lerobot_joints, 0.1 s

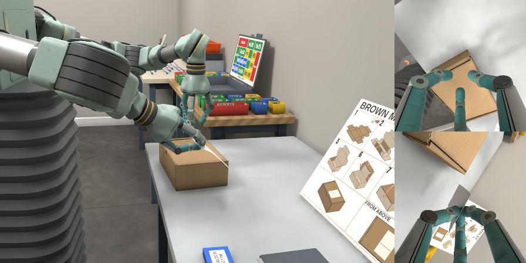R joints 83 36 -111 128 33 -81 124, 540 -70 162, 78 30 -55, 54 11 83, 0, tips 0 -8 146, 5 3 145, -6 3 146. L joints 65 33 -57 89 119 -137 -70, 548 221 141, 0 0 -100, 98 21 0, 32, tips 0 24 147, 21 -12 146, -21 -12 147. Torso joints 362. Base. Camera 468 -1015 478, 7 95 -29, 100 -7 2
{"right_j1.pos": 83.5, "right_j2.pos": 35.8, "right_j3.pos": -111.3, "right_j4.pos": 127.7, "right_j5.pos": 32.6, "right_j6.pos": -81.2, "right_j7.pos": 124.1, "right_grip.pos": 0, "right_thumb_x.pos": 0.0, "right_thumb_y.pos": -8.3, "right_thumb_z.pos": 145.9, "right_index_x.pos": 5.2, "right_index_y.pos": 3.0, "right_index_z.pos": 145.5, "right_middle_x.pos": -5.6, "right_middle_y.pos": 3.5, "right_middle_z.pos": 146.0, "left_j1.pos": 65.2, "left_j2.pos": 33.1, "left_j3.pos": -56.7, "left_j4.pos": 88.8, "left_j5.pos": 119.4, "left_j6.pos": -136.6, "left_j7.pos": -70.0, "left_grip.pos": 22, "left_thumb_x.pos": 0.0, "left_thumb_y.pos": 23.7, "left_thumb_z.pos": 146.8, "left_index_x.pos": 20.6, "left_index_y.pos": -11.9, "left_index_z.pos": 146.4, "left_middle_x.pos": -20.7, "left_middle_y.pos": -11.8, "left_middle_z.pos": 146.6, "t1.pos": 362.3, "forward.pos": 0.0, "left.pos": 0.0, "turn_left.pos": 0.0}

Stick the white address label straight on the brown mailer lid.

{"right_j1.pos": 78.9, "right_j2.pos": 23.8, "right_j3.pos": -108.8, "right_j4.pos": 126.0, "right_j5.pos": 35.6, "right_j6.pos": -95.7, "right_j7.pos": 131.9, "right_grip.pos": 0, "right_thumb_x.pos": 0.0, "right_thumb_y.pos": 3.4, "right_thumb_z.pos": 139.2, "right_index_x.pos": -8.9, "right_index_y.pos": -4.9, "right_index_z.pos": 135.5, "right_middle_x.pos": 9.5, "right_middle_y.pos": -5.3, "right_middle_z.pos": 135.8, "left_j1.pos": 65.0, "left_j2.pos": 33.1, "left_j3.pos": -56.6, "left_j4.pos": 88.7, "left_j5.pos": 119.1, "left_j6.pos": -136.5, "left_j7.pos": -70.2, "left_grip.pos": 22, "left_thumb_x.pos": 0.0, "left_thumb_y.pos": 23.9, "left_thumb_z.pos": 146.9, "left_index_x.pos": 20.4, "left_index_y.pos": -11.9, "left_index_z.pos": 146.4, "left_middle_x.pos": -21.0, "left_middle_y.pos": -11.9, "left_middle_z.pos": 146.7, "t1.pos": 363.8, "forward.pos": 0.0, "left.pos": 0.0, "turn_left.pos": 0.0}
